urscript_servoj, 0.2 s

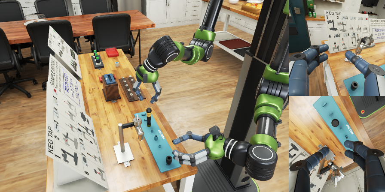R joints -37 20 96 -36 -95 -124, 532 44 210, 1 1 -100, -88 47 0, 32, tips 0 -25 145, 12 24 147, -12 24 146. L joints 45 -4 94 82 -105 4, 515 330 205, 92 -34 -17, -35 -94 0, 36, tips 0 27 145, 12 -26 147, -12 -26 146. Torso joints 798. Base. Camera 738 747 735, -22 -79 -57, -96 28 -1
servoj([-0.6533, 0.3411, 1.6791, -0.6241, -1.6534, -2.1719]) # right
rq_move(191) # right
set_thumb([0.000, -0.025, 0.145]) # right
set_index([0.012, 0.024, 0.147]) # right
set_middle([-0.012, 0.024, 0.146]) # right
servoj([0.7853, -0.0671, 1.6358, 1.4328, -1.8409, 0.0740]) # left
rq_move(183) # left
set_thumb([0.000, 0.027, 0.145]) # left
set_index([0.012, -0.026, 0.147]) # left
set_middle([-0.012, -0.026, 0.146]) # left
set_torso([0.798])
set_base([0.000, 0.000, 0.0000])

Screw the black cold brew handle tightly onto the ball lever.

servoj([-0.6231, 0.2124, 1.7385, -0.5504, -1.4996, -2.2848]) # right
set_thumb([0.000, -0.025, 0.146]) # right
set_middle([-0.012, 0.023, 0.146]) # right
servoj([0.7852, -0.0663, 1.6346, 1.4323, -1.8402, 0.0741]) # left
rq_move(182) # left
set_index([0.012, -0.027, 0.146]) # left
set_base([0.000, 0.000, -0.0001])
